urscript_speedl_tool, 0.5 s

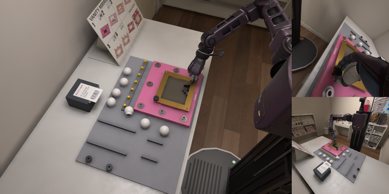R 283 877 737, 5 99 9, -52 11 -85, 20, tips 13 23 104, 20 56 105, 6 55 105, -8 35 48, -18 34 44. Base. Camera 943, 3 82 57, 100 -4 0

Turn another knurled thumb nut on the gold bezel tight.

speedl(in_tool([0.002, -0.002, 0.000, 0.01, 0.15, 1.41]), a=5)
rq_move(241)
set_thumb([0.000, 0.000, 0.000])
set_index([0.000, 0.000, 0.000])
set_middle([0.000, 0.000, 0.000])
set_ring([0.000, 0.000, 0.000])
set_little([0.000, 0.000, 0.000])
set_base([0.000, 0.000, 0.000])
